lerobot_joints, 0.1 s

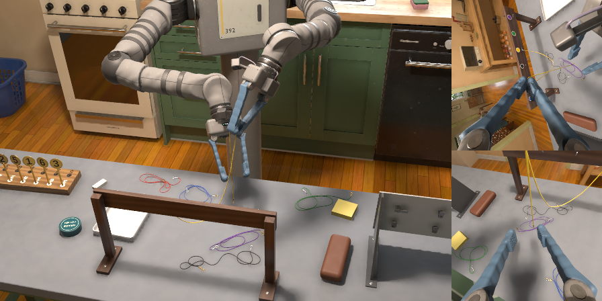R joints 79 38 -85 99 62 -78 88, 713 -161 980, 72 4 -69, 6 -100 0, 45. L joints 93 -4 -68 42 102 -69 93, 765 -163 1165, 44 -60 -66, -32 59 -74, 0. Camera 1907 -356 1965, -79 12 -60, 18 98 -5
{"right_j1.pos": 79.1, "right_j2.pos": 38.5, "right_j3.pos": -85.2, "right_j4.pos": 98.9, "right_j5.pos": 62.1, "right_j6.pos": -78.2, "right_j7.pos": 88.0, "right_grip.pos": 36, "left_j1.pos": 92.6, "left_j2.pos": -3.8, "left_j3.pos": -67.8, "left_j4.pos": 42.0, "left_j5.pos": 102.4, "left_j6.pos": -69.1, "left_j7.pos": 93.2, "left_grip.pos": 0}

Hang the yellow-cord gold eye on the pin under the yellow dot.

{"right_j1.pos": 78.6, "right_j2.pos": 40.8, "right_j3.pos": -84.9, "right_j4.pos": 98.2, "right_j5.pos": 62.4, "right_j6.pos": -71.0, "right_j7.pos": 78.6, "right_grip.pos": 24, "left_j1.pos": 92.6, "left_j2.pos": -3.8, "left_j3.pos": -67.8, "left_j4.pos": 41.9, "left_j5.pos": 102.3, "left_j6.pos": -69.1, "left_j7.pos": 93.2, "left_grip.pos": 0}
